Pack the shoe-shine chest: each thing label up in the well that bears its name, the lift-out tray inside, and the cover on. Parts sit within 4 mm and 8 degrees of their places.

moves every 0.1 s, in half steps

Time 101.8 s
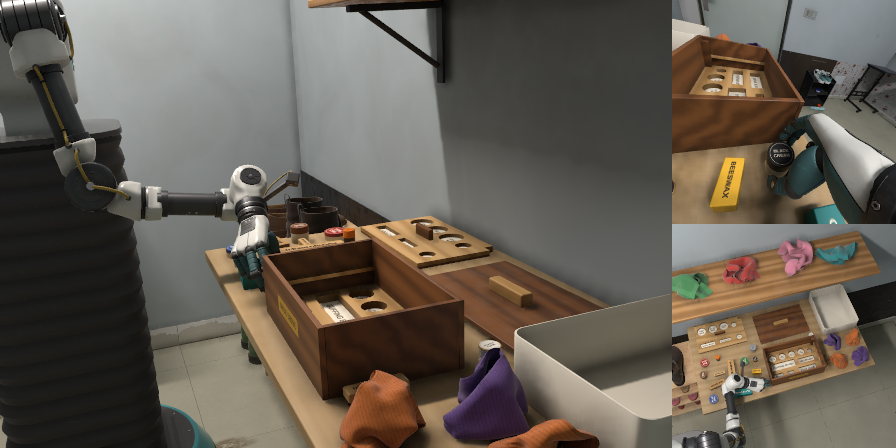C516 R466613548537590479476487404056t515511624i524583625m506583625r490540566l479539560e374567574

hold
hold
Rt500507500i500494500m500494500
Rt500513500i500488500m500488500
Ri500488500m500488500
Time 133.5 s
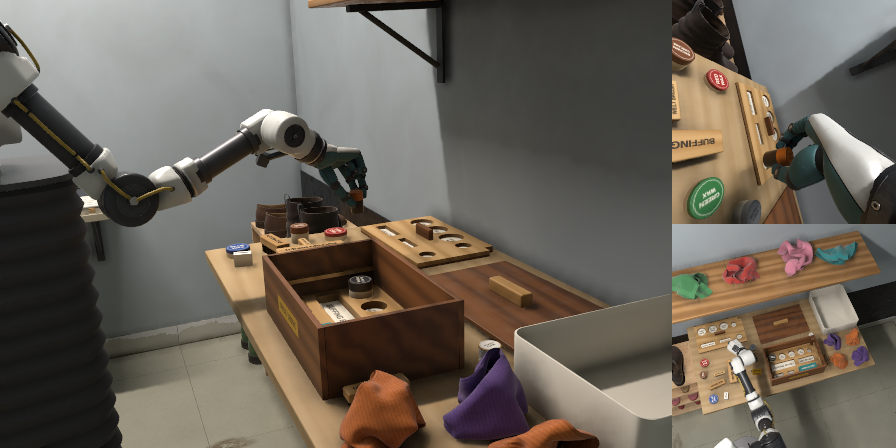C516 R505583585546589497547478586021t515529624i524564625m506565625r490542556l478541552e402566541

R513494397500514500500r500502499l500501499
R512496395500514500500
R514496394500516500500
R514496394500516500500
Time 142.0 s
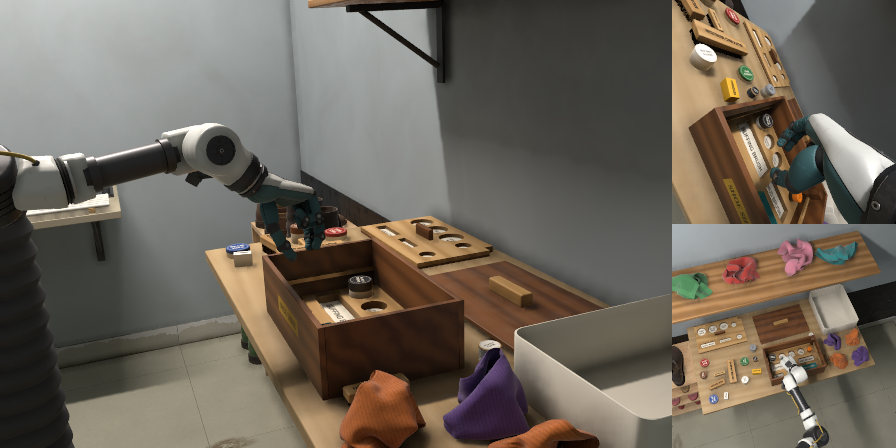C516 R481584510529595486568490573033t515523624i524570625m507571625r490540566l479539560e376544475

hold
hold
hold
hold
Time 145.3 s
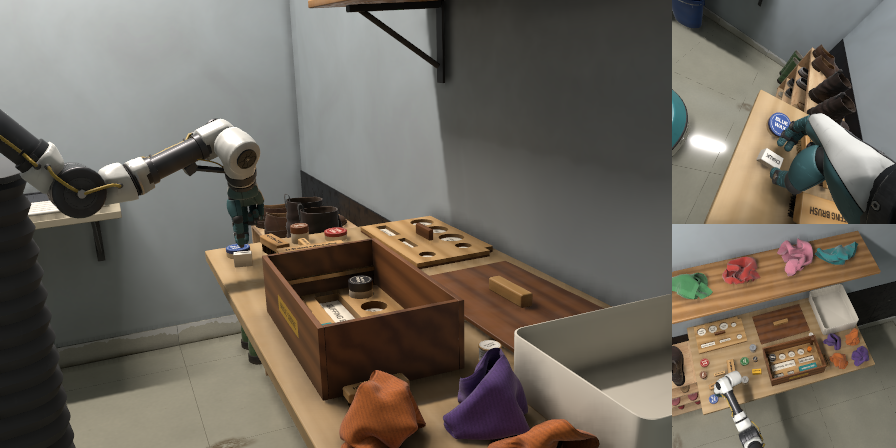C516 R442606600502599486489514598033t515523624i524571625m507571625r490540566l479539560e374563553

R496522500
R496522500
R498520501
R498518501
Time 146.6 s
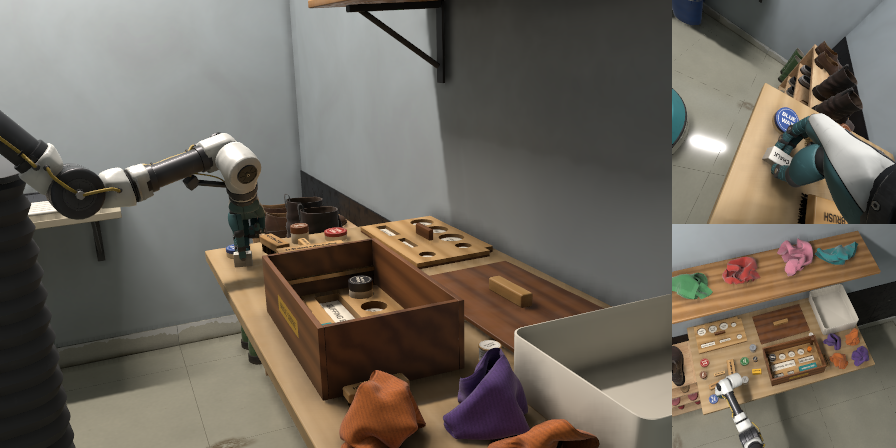C516 R442614600502599486489514598019t515529626i524563626m507563626r490540566l479539560e374564553

Rt502514494i498497497m499494496r500500497l500500497
Ri499495498l501500497
R498494501i499493498m500492497r500500497
R497480499t500512497r500500497l501501498
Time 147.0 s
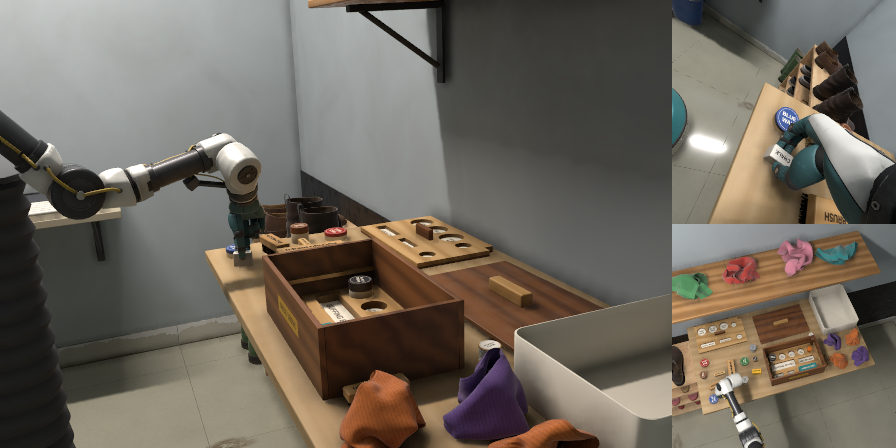C516 R442614600502599486489514598018t516531623i523565625m506563625r491540563l479539556e374564553

R497462499500502500500l500500498
R500442496r499500497l500500498
R503428490500504500500i499494499l500500498
R509414478500510500500r500501497l500501498
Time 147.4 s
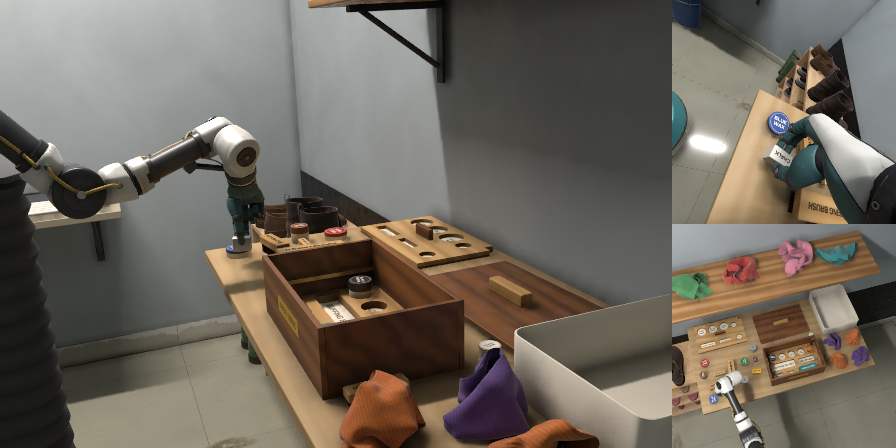C516 R442605599502599486490514599018t515531624i523564625m507563625r490540560l479539554e375563552

R515408465498516501500
R521416447497522499500
R528426432497528499500r499501498l500501498
R533446422496532500500
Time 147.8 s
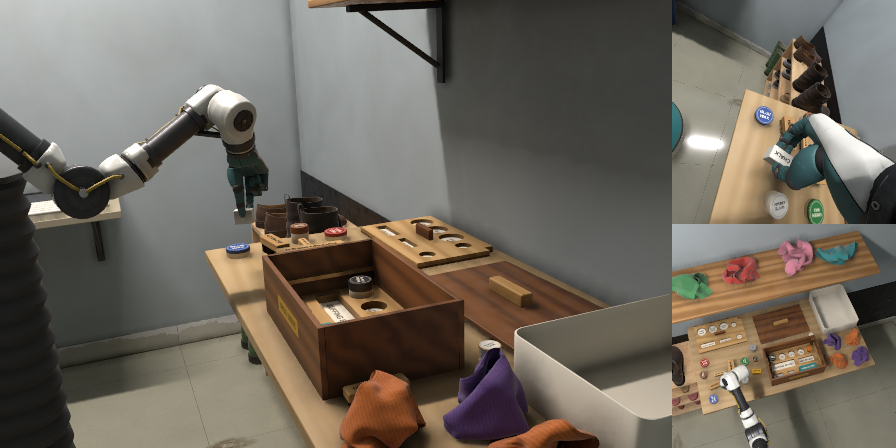C516 R447585587500599485507515599018t515531624i523564625m507563625r490541557l479541552e380562545

R537460416496534500500
R536476414496536500500r500502499
R537488416496536500500
R538494413496536500500
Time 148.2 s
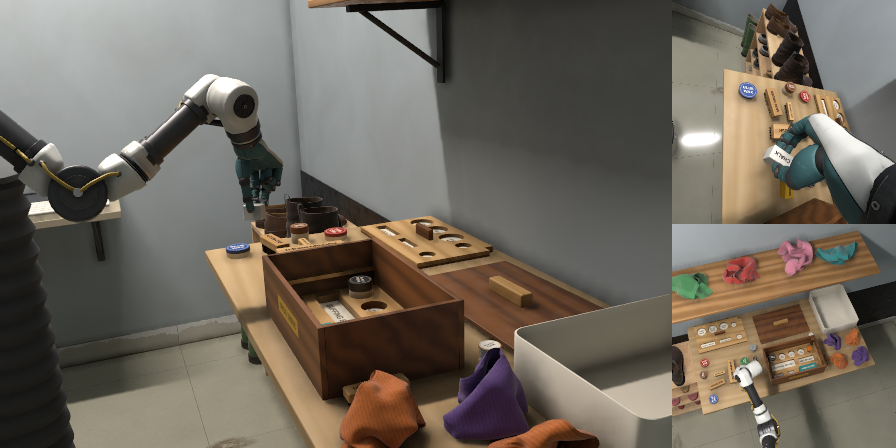C516 R456580568496598482534518592018t515531624i523564625m507563625r490543556l478541551e385561529

R536496414496536500500
R537496411496536500500
R536498414496536500500
R538496413494536500500
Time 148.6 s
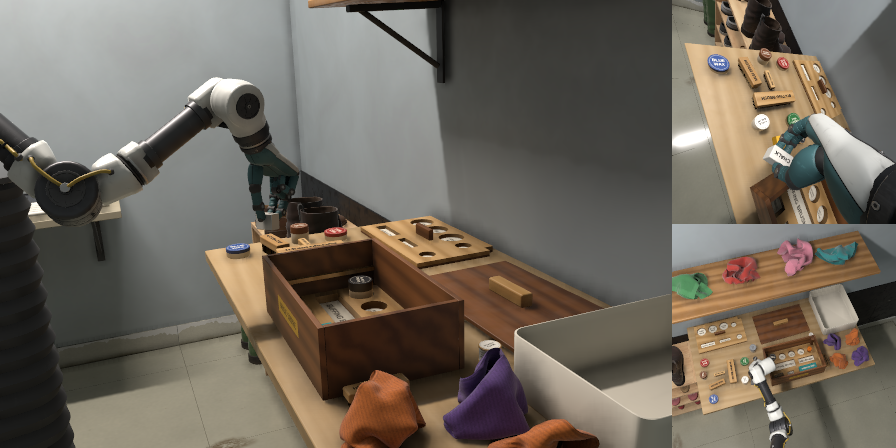C516 R464580549490598481557521579018t515531624i523564625m507563625r490543556l478541551e387557515

R536496414494536500500
R536498414496536500500
R537504411496536500500
R537510411494536500500
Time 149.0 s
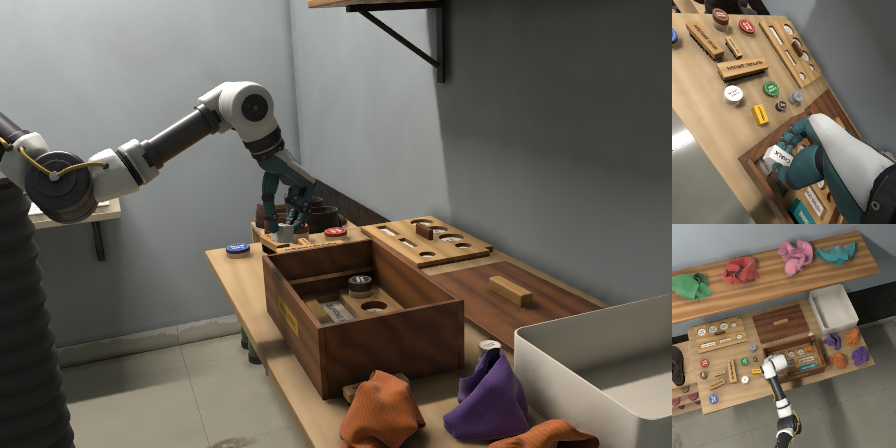C516 R473581529484597481576524560018t515531624i523564625m507563625r490543556l478541551e389552505

R537520416494536502500
R536536418496534501500
R533554423496532500500
R523568442497524499500
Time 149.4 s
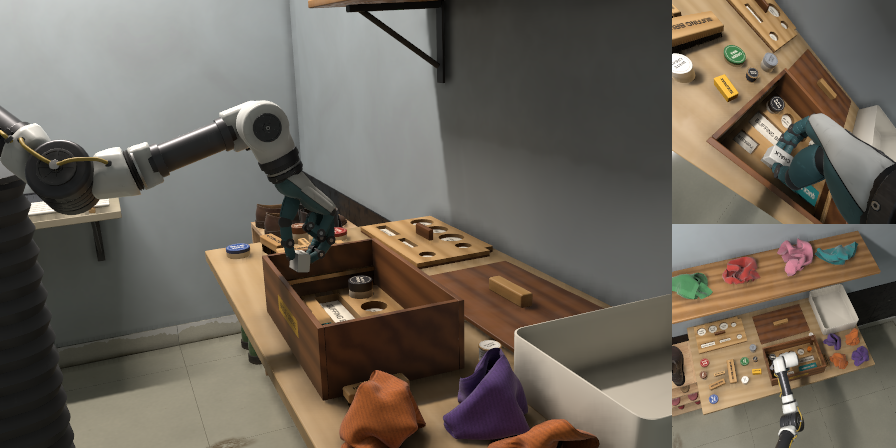C516 R481589511478596483589527537018t515531624i523564625m507563625r490543556l478541551e392548504

R513576461498516501500
R506572481497510499500
R502558495
R498532501
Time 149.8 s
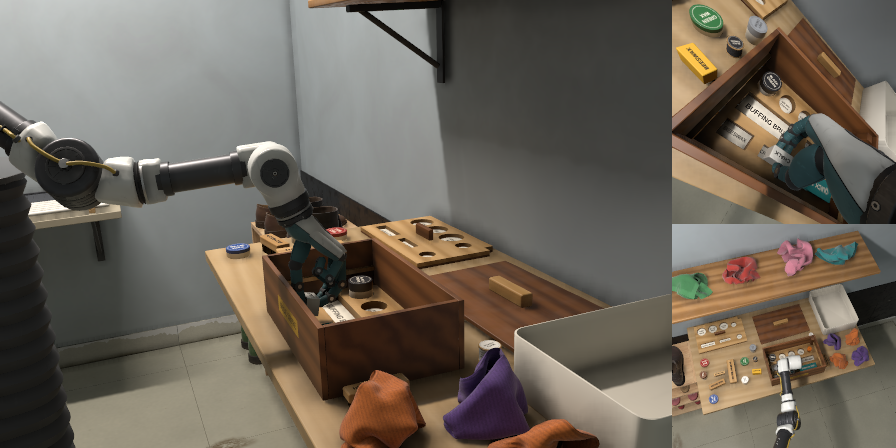C516 R483604505476596485592528529018t515531624i523564625m507563625r490543556l478541551e394548508

R496506501
hold
R496496501500500500500
Rt499512497m499493498
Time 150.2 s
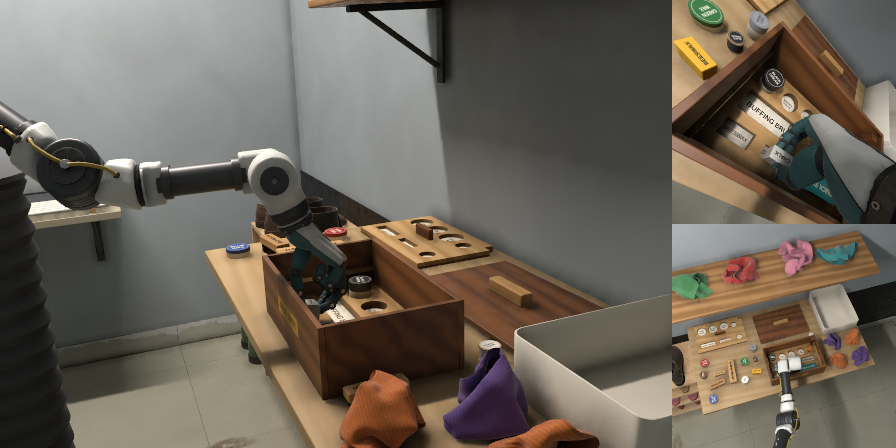C516 R483607505476596484592528529018t515531624i523564625m507563625r490543556l478541551e394548509

hold
R496494501
R494494502502496495500
R494496502505494492500
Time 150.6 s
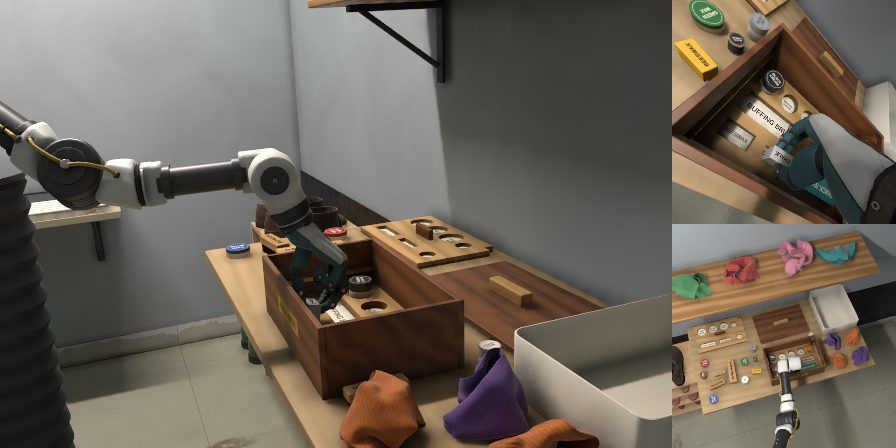C516 R484607505477596485592526531018t514531624i523563625m506563626r490543556l478541551e393549508

R494498502506496493500
R496500501504498499500
R496502501
R498502505
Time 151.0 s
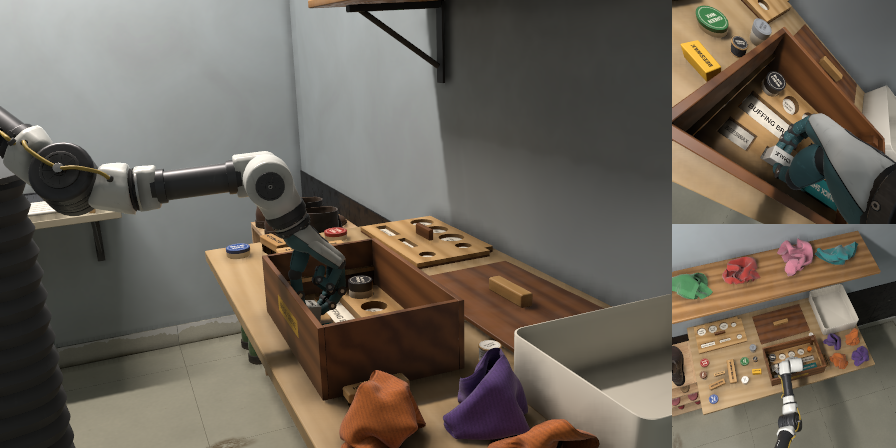C516 R483607505480597487591523533018t514531624i523563625m506563626r490543556l478541551e392549506

R498502505
R498498505
R497500503504500499500
R497506499506500500500
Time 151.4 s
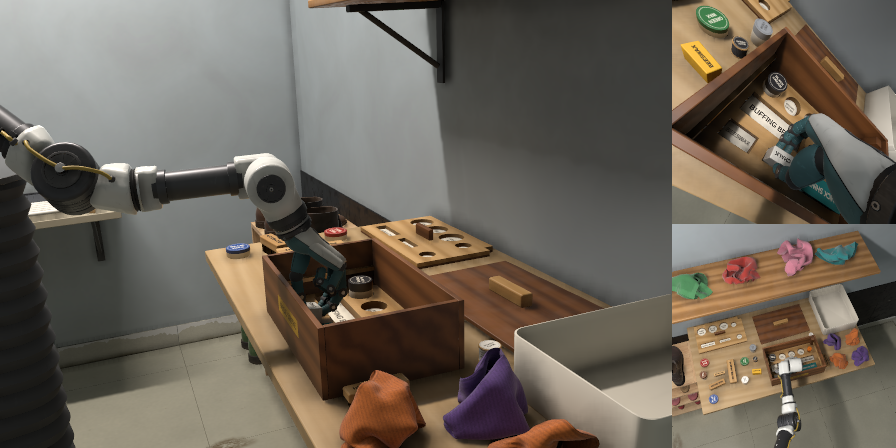C516 R484609506480597488591523533018t514531624i523563625m506563626r490543556l478541551e392549507

R496510495511500500500t502512497i500494498m500492497
R496510495512500498500
hold
hold
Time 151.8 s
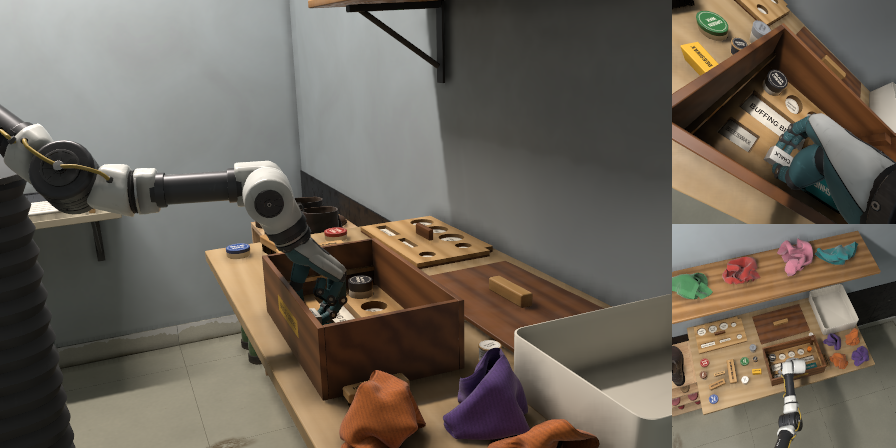C516 R484611505481598495592520535018t514530624i524563625m506563625r490543556l478541551e392548505

hold
hold
hold
R496494500
hold
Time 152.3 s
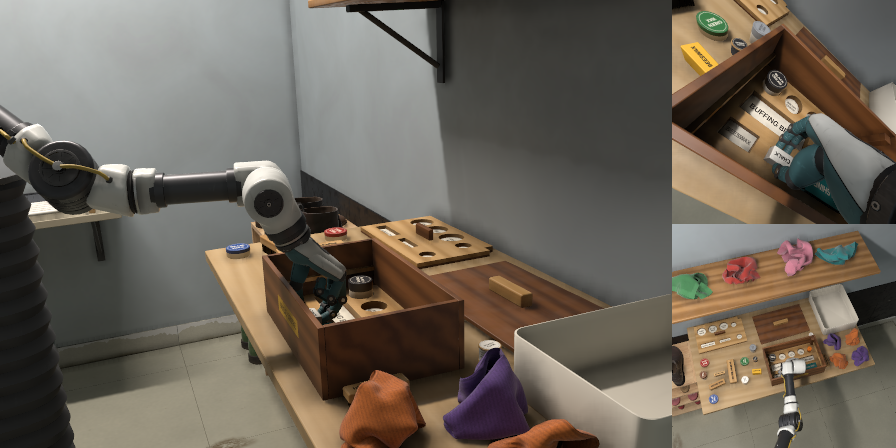C516 R484611505481598494592520535018t514530624i524563625m506563625r490543556l478541551e392548505

hold
hold
Rt501507498i500497499m500497498
Rt499500500i500499500m500499500
Rt500498500i500502500m500502500
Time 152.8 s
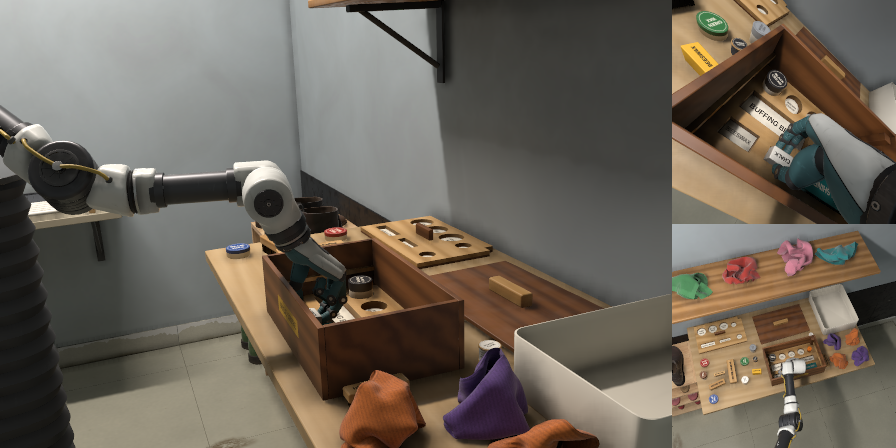C516 R484611505481598494592520535020t514529624i524563625m506563626r490543556l478541551e392549505

Rt500496500i500504500m500504500
Rt500495500i500506500m500507500r500499502l500499501
Rt501496500r500496503l500498505
Rm500503500r500499505
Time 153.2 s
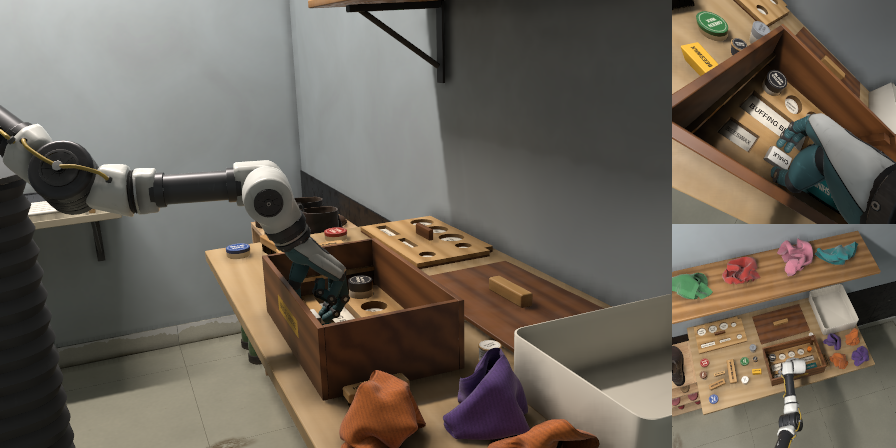C516 R484611505481598494592520535029t514524624i524568625m506569625r490542557l478540552e392548505

Rr500499504
R496490500m500501500r500501505
R494476502r500499505l501500502
R495460504500502500500
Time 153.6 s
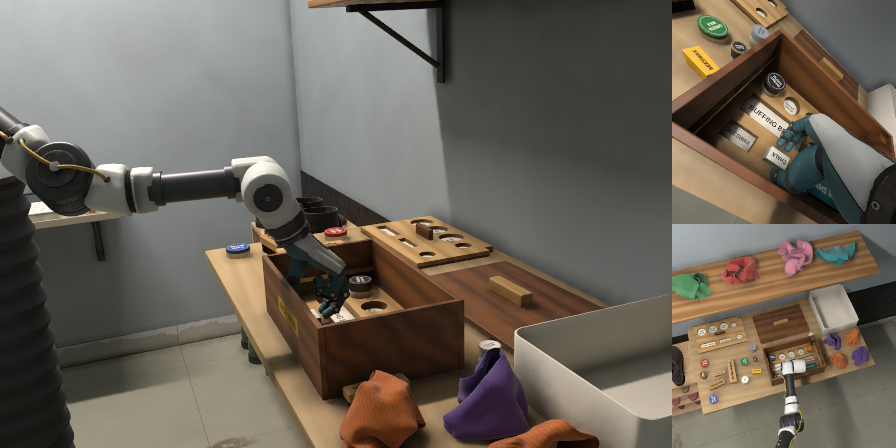C516 R483608505481598494592520535031t515524624i524569625m506570625r490540564l478539557e391549504

R496446506r500500502
R497432514r500500501l500500502
R495420527500502500500m500499500r500500501
R494418547502506499500l500500502
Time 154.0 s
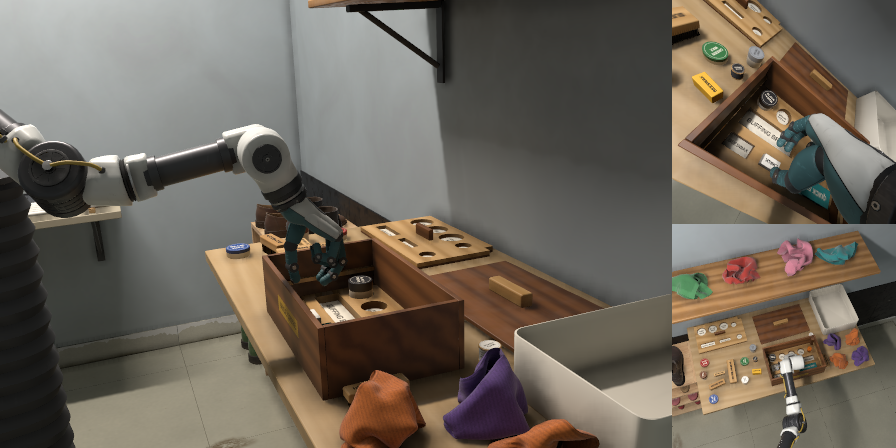C516 R483596509481598495592520533031t515524624i524569625m506570625r490540566l478539559e391548500

R494424569501508497500
R494440586499510498500
R494460598499512498500
R495480602501512497500
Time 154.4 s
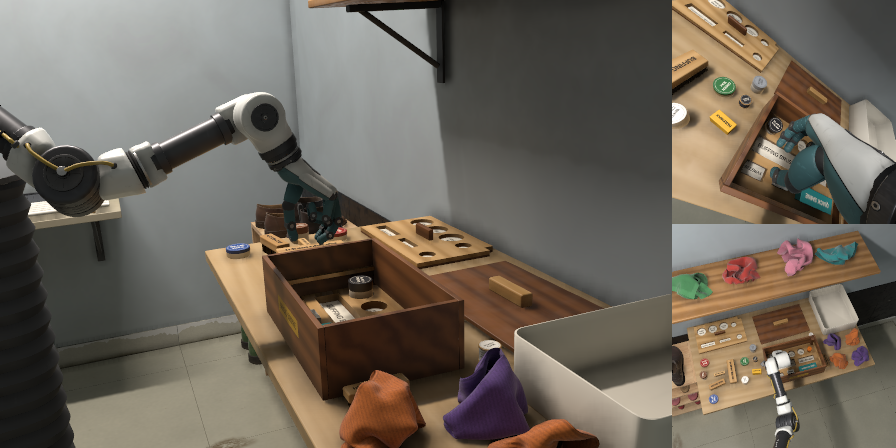C516 R483583529483598497595518525031t515524624i524569625m506569625r490540566l478539560e391551509

R494494605500512496500
R494506605499512496500
R493520601499512496500
R494538588499510496500
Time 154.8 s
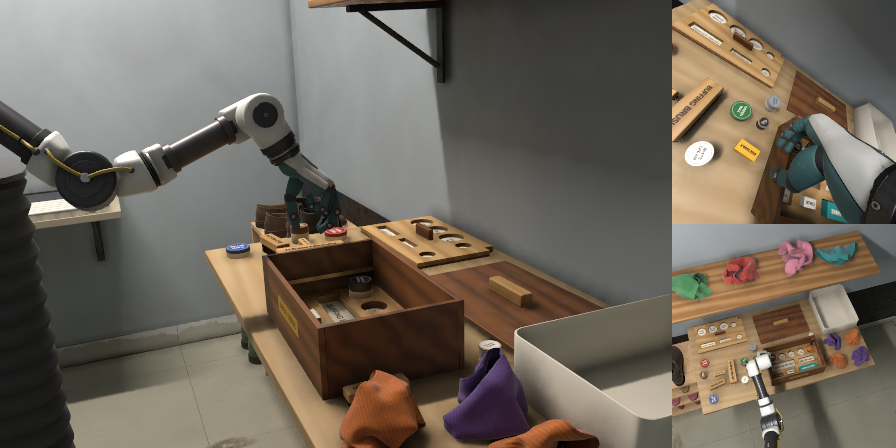C516 R482587551485599498598515516031t515524624i524569625m506569625r490540566l478539560e391555528

R492558571499508498500
R494562547499506498500
R496558525
R497542510
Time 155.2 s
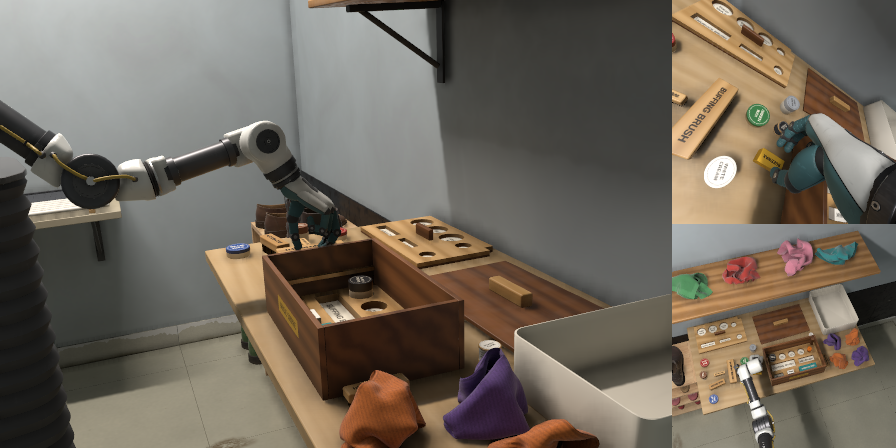C516 R482600560485599498598515513031t515524624i524569625m506569625r490540566l478539560e388557538

hold
hold
hold
hold
R498498501
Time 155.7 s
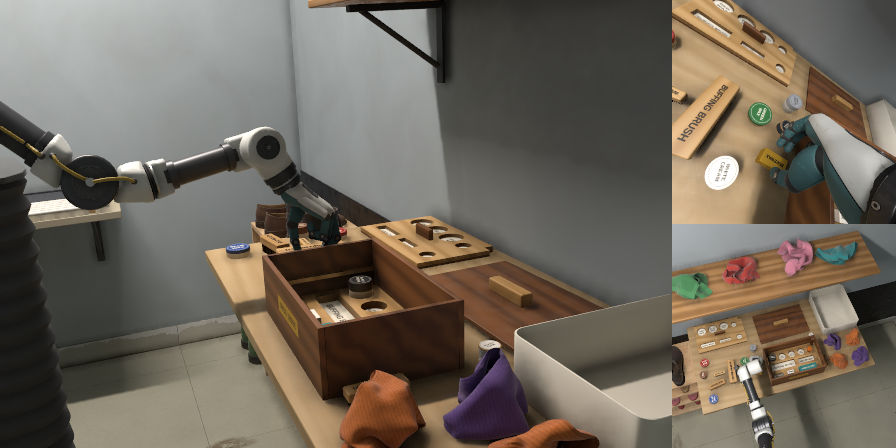C516 R482601560486599498598514513031t515524624i524569625m506569625r490540566l478539560e387557538

hold
hold
hold
R500504500502502499500t500496500i500505500m500505500
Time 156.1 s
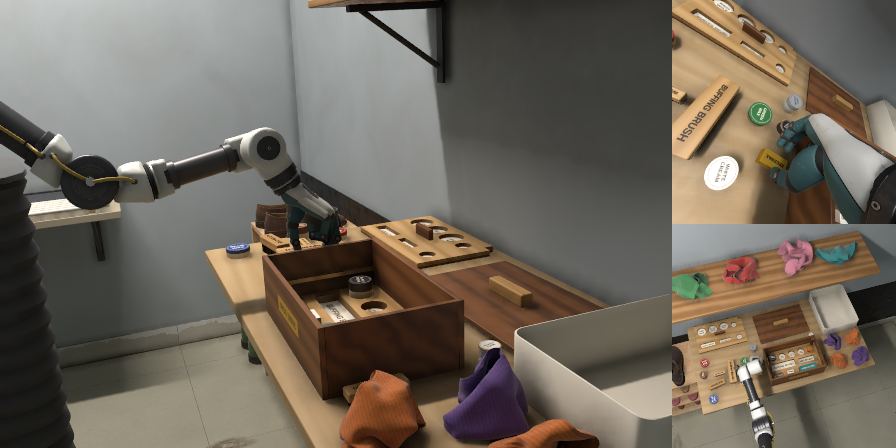C516 R482602560486599498598514513031t515524624i524569625m506569625r490540566l478539560e387557538

R500514500
R500518500
R498518501499500498500
R496518501
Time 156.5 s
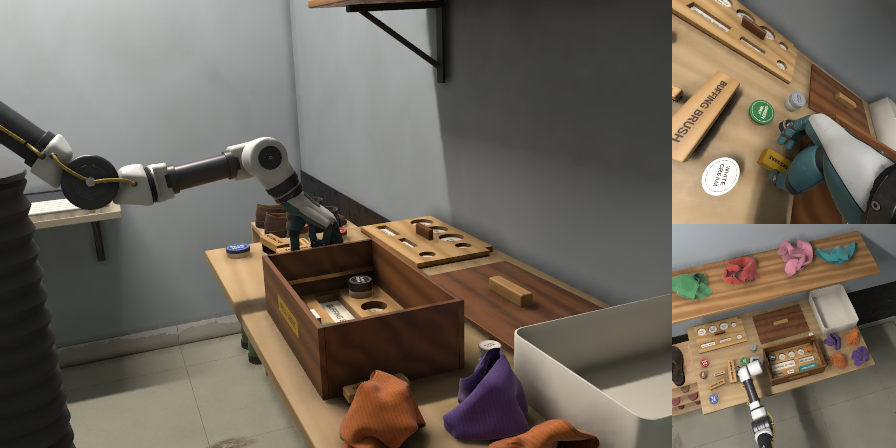C516 R482607560486599498598514512040t515520624i524574625m506574625r490540566l478539560e387557538

R496518500
R498518501
R498518501
R496518501
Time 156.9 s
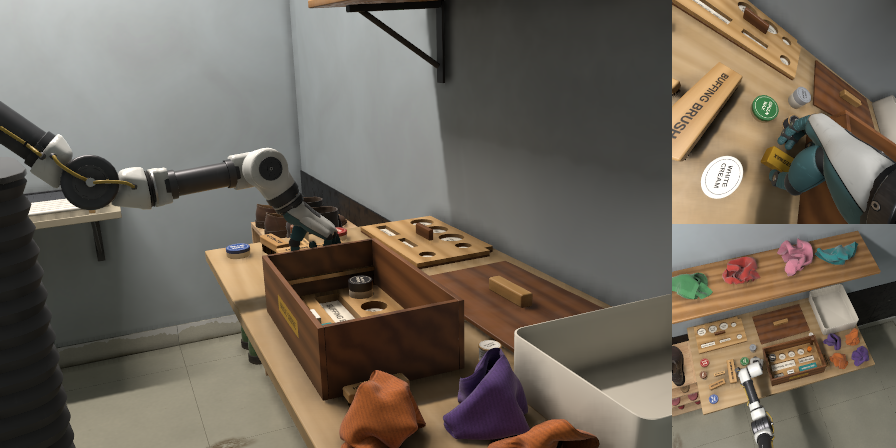C516 R482611560486599498598514512040t515520624i524574625m506574625r490540566l478539560e387558539

R496516501
hold
R498498501
hold
R497496499
Rt500507500i500495500m500494500
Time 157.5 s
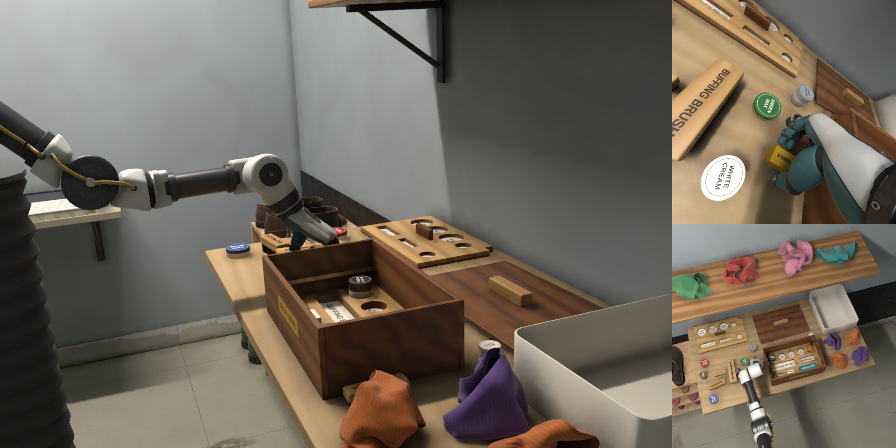C516 R482614560487599498598514512040t515520624i524574625m506574625r490540566l478539560e387558539

Rt500513500i500489500m500488500
Rt500513500i500489500m500488500
Rt500505500i500490500m500494500
Rt500504498i499500499m500498498
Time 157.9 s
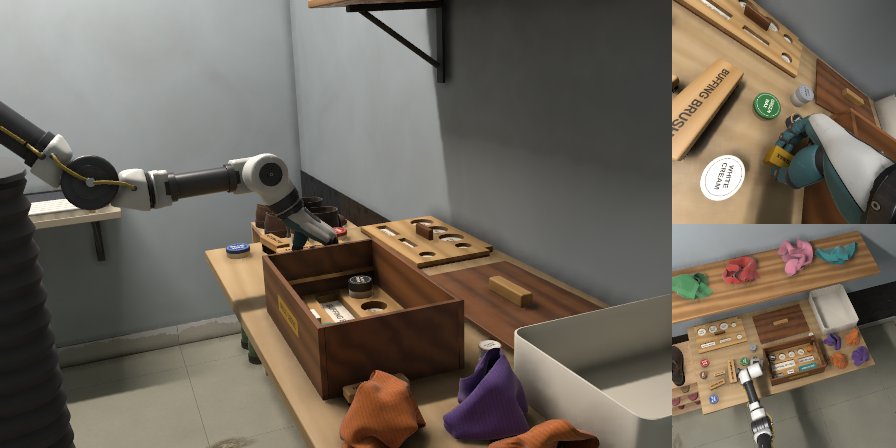C516 R482613560487599498598513512025t515526626i525565626m506566626r490540566l478539560e387558539

Rt501511496i499499498m500497497r500500498l501500498
Rt502517495i498498498m500495497r500500497
Ri499495499m500493498l501500497
R496492501t501513497i499493499r500500497
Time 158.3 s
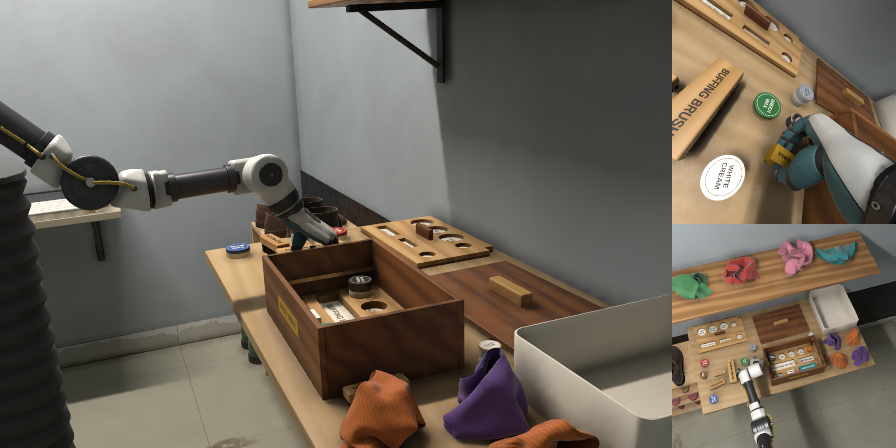C516 R482613560487599498598514512024t515529624i524568625m507567626r490540563l479539557e387558539

R496478501m499492497r500500497l501500497
R498462501r500500497
R499440496
R496422495500498500500r500500497l500500498
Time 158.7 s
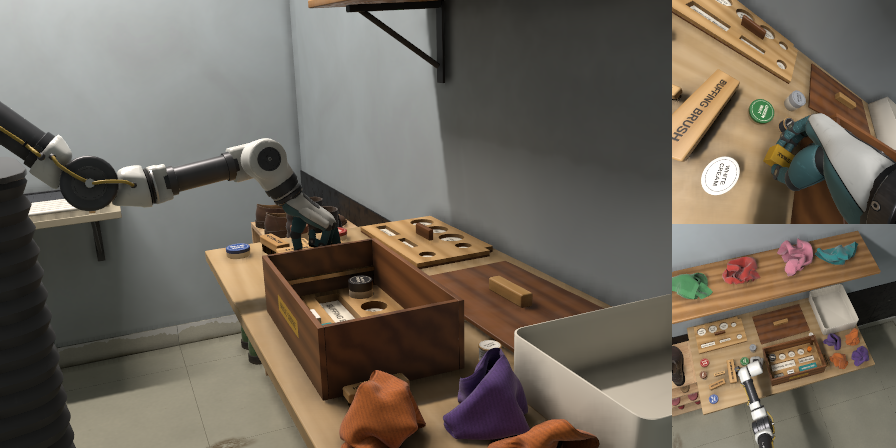C516 R482604560487599499598513512024t515528624i524567625m506567625r490540560l480539555e387558538

R496406489501498502500
R495396481501496504500
R494394468501494504500r500501498l500501498
R491406452500492504500
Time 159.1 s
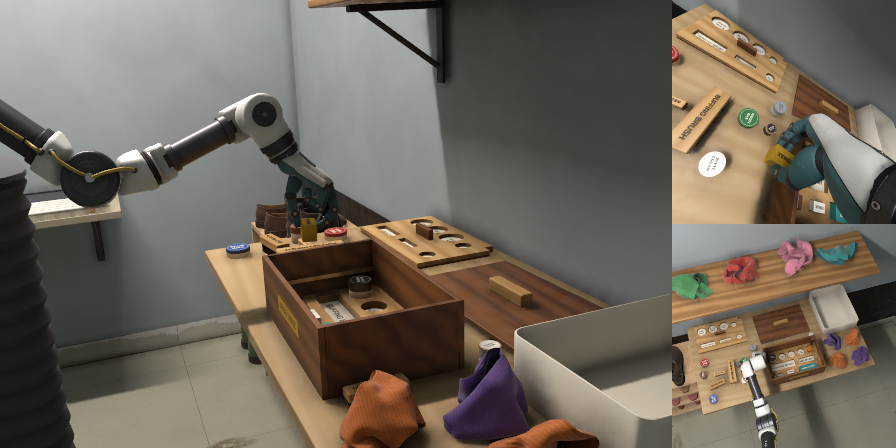C516 R481583554485599499598515516024t515528624i524567625m506567625r491540558l479540552e390555533

R488430434501490508500
R487456419504488509500t500513496r499501499l500501499
R485488408504486509500
R484516406502484510500
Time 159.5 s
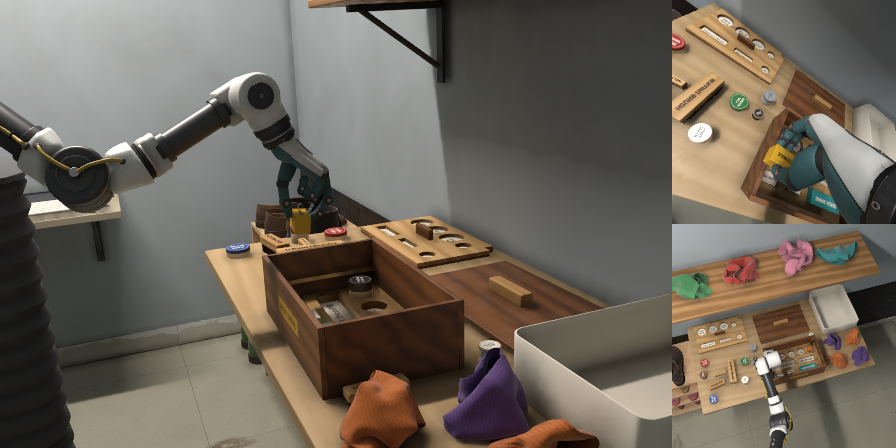C516 R479577539480598499595520524024t515528624i524567625m506567625r490541557l479541551e392552516

R486548424501486508500r500502499l500501500
R490570446502490506500
R491588471
R496590489
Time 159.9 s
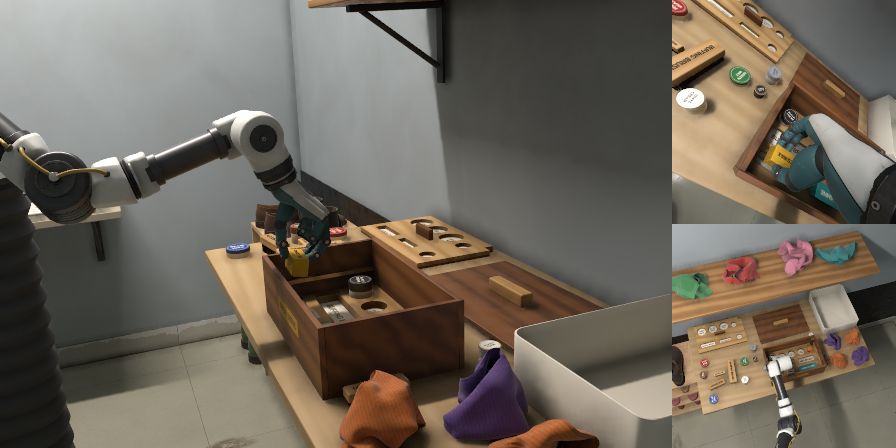C516 R477594526475597498592524531024t515528624i524567625m506567625r490543556l478542551e389553506

R497578499
R496560501
R496530500
hold
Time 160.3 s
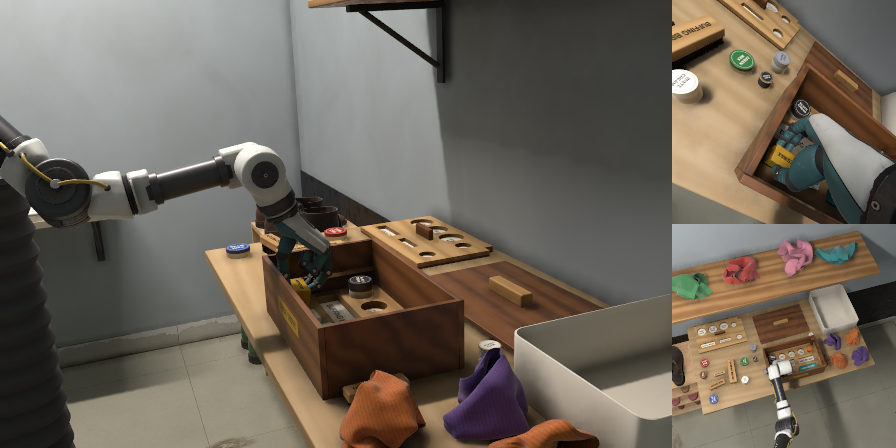C516 R477605525475597498592524531024t515528624i524567625m506567625r490543556l478542551e387556509

R498496501
R498496501
hold
hold
R494496502500498496500
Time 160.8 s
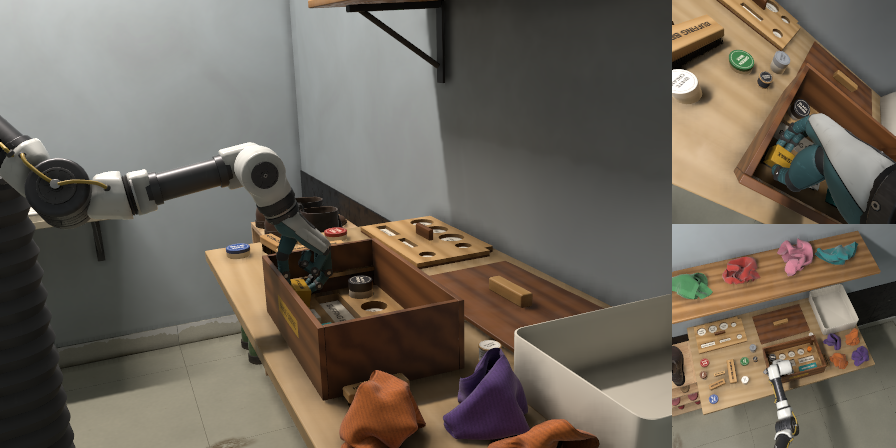C516 R477606525476597498592524531024t515528624i524567625m506567625r490543556l478542551e387556509

R492498501502496493500
R492500501
R496502501501498497500
R499504503
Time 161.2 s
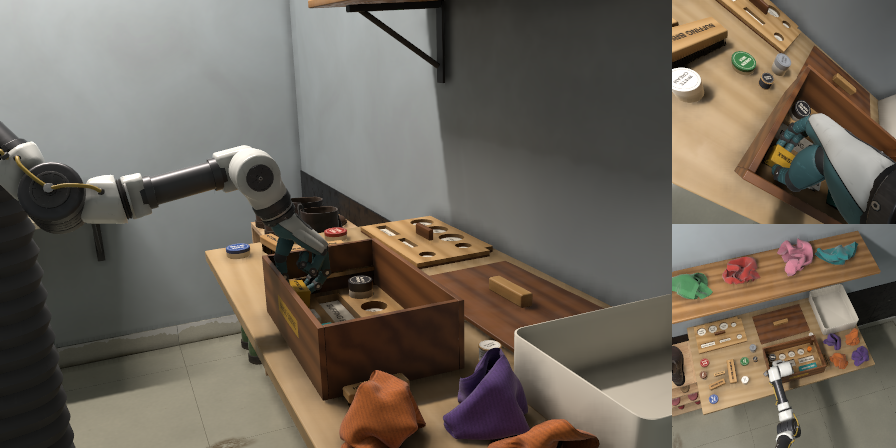C516 R476606526479598498592520533024t515528624i524567625m506567625r490543556l478542551e385557507

R498504501
R500500500
R501498497
R500502500497500499500
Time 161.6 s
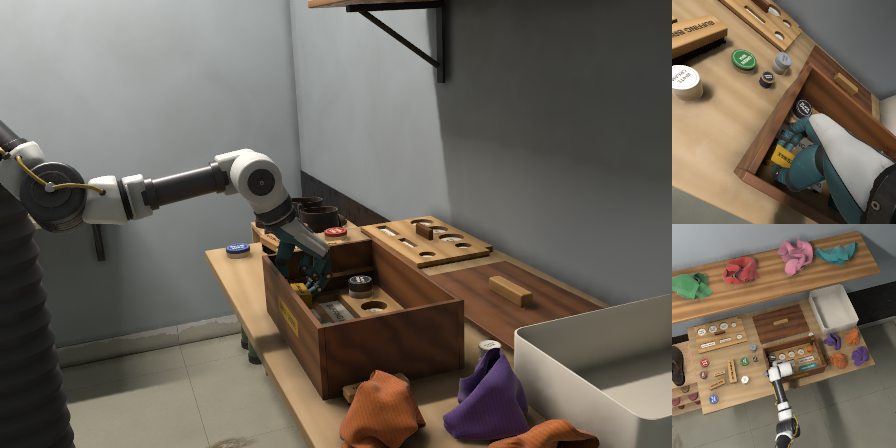C516 R477608526479598498592520534024t515528624i524567625m506567625r490543556l478542551e386557508

R496508501495500498500
R495512504494500496500
R495510504492500496500
R495504504
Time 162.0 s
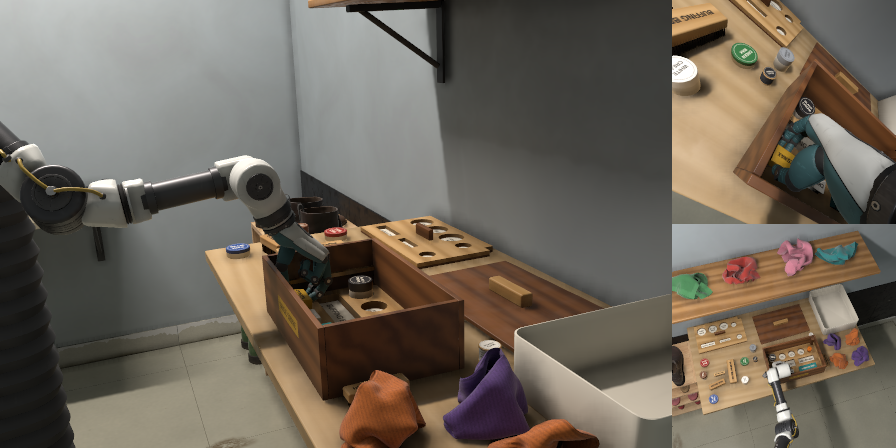C516 R477611526481598494592520533024t515528624i524567625m506567625r490543556l478542551e384558510

hold
hold
Rt500506499i500497499m500496499
Rt499500500i500499500m500499500
R496496501t500498500i500502500m500502500
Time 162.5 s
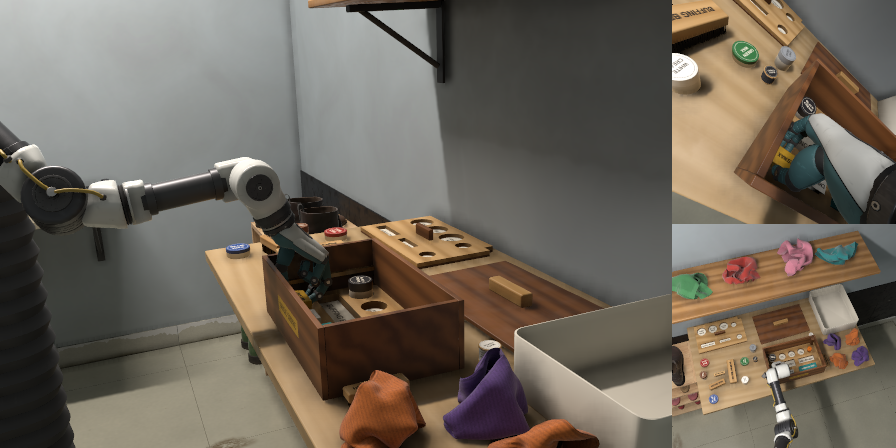C516 R477611526481598494592520533025t514528624i524567625m506567625r490543556l478542551e384558510

Rt500497500i500504500m500503500
hold
R498496501i500501500m500502500
hold
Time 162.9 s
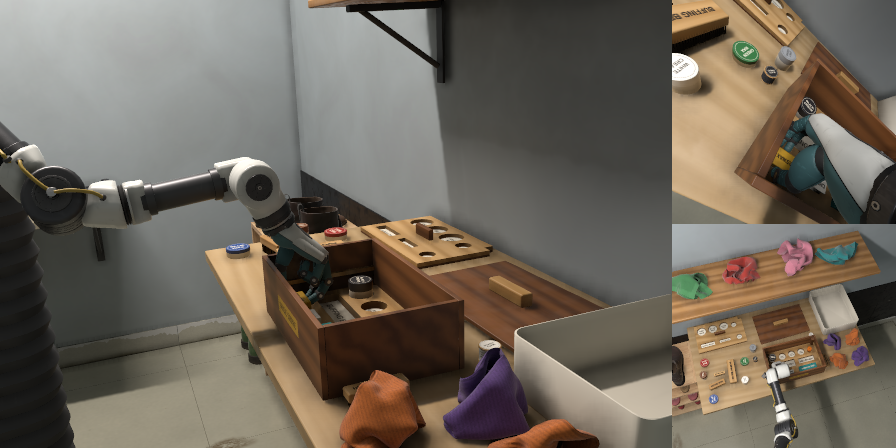C516 R477611526481598494592520533031t514524624i524570625m506570626r490543556l478542551e384559510

hold
R498490501
R498478501
R498460501
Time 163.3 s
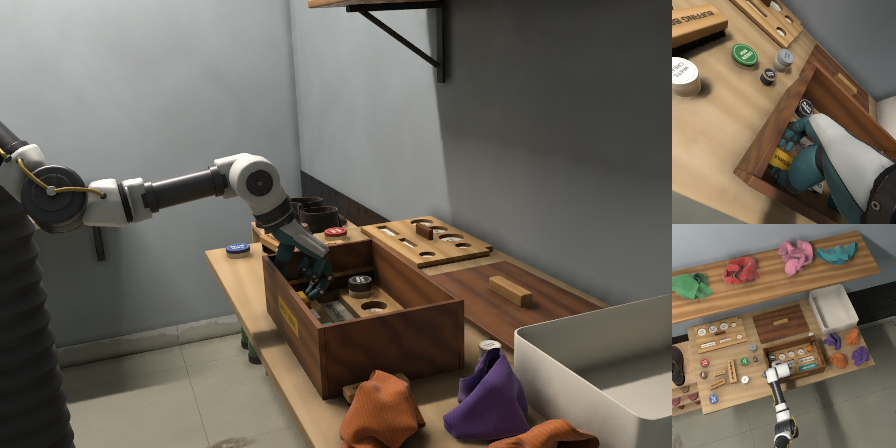C516 R477608526481598494592520533031t514524624i524570625m506570626r490543556l478542551e385558510

R496448500r500499504l501498502
R495434504t501499500l500499503
R496416508i500501500r500498507l501498506
R493410522l500500504
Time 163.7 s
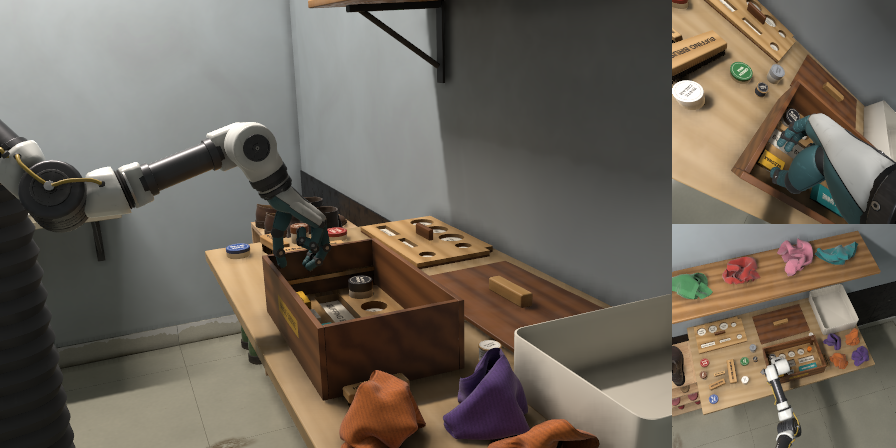C516 R476593527481598493592520533032t515523624i524570625m506570626r490541562l479540555e386556506

R488418541500498500500r500500503l500499502
R484432566500496500500r500500502l500500502
R480452584500494500500r500500502
R476472596501494497500
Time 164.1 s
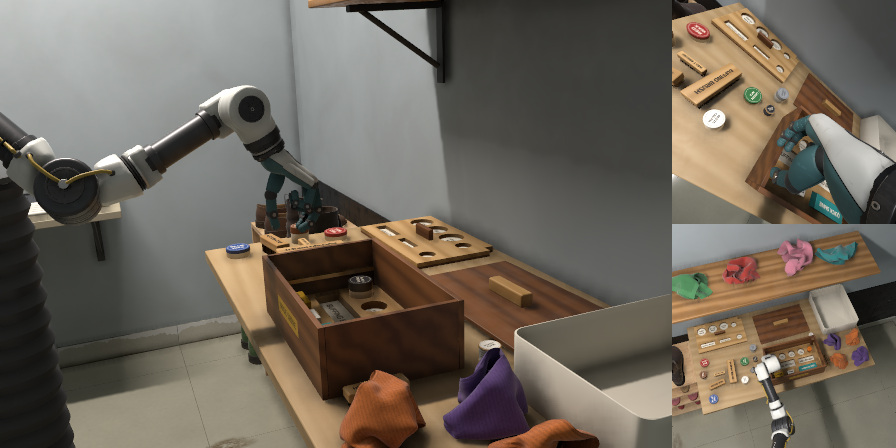C516 R473581542482598493591519536033t515523624i524571625m506570626r490541565l478540558e388556514

R476486601501494497500r500500502l500500501
R474494602r500499501
R475496599499496498500
R476498601499494498500l501499501
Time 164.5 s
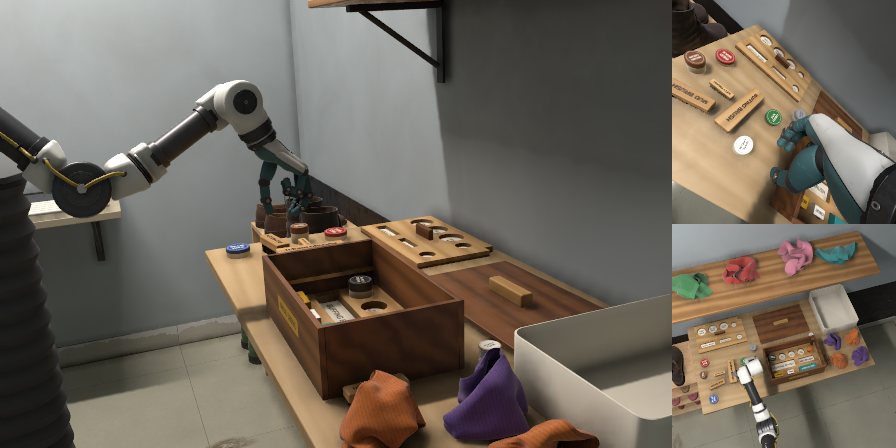C516 R469580562484598493591518538033t515523624i524571625m506570626r490540566l478540559e386560533

R476498601501494497500
R476498601501494497500
R475498599501494497500
R474500602501494497500
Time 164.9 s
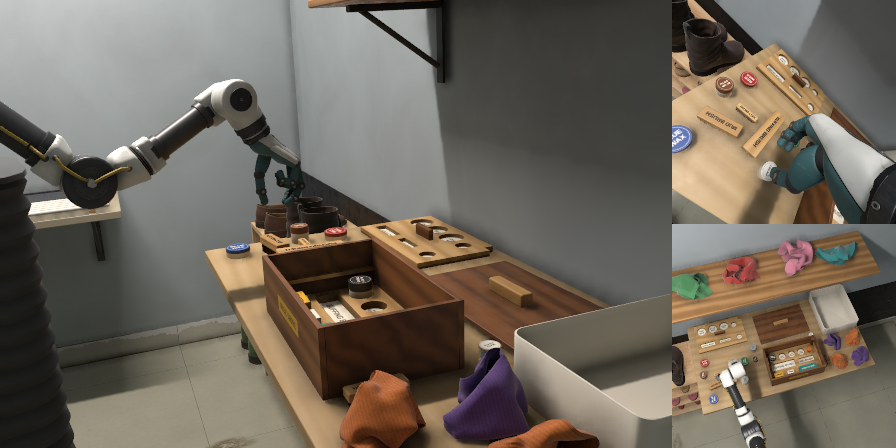C516 R464581587486599493589516543033t515523624i524571625m506570626r490540566l479539560e381559551

R476504601501494497500
R477514598500494500500
R476522596502494499500
R477538586501496497500
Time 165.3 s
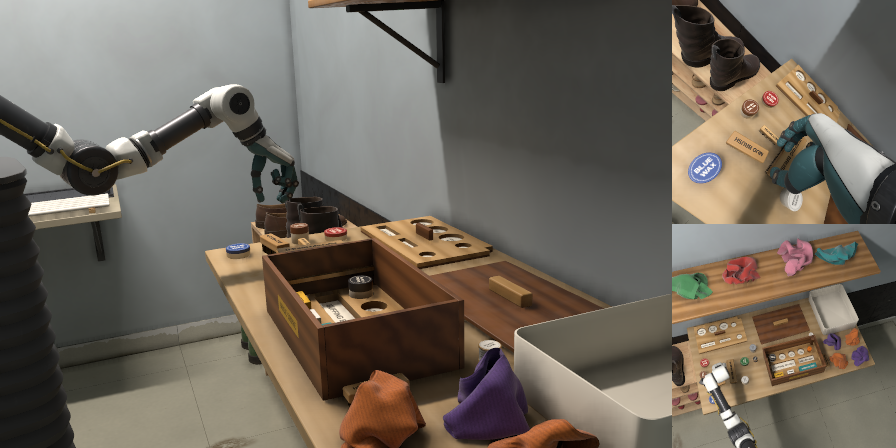C516 R460584605486599493587516547033t515523624i524571625m506570626r490540566l479539560e376555566

R480552572501496497500
R487560550
R491558527
R493540511
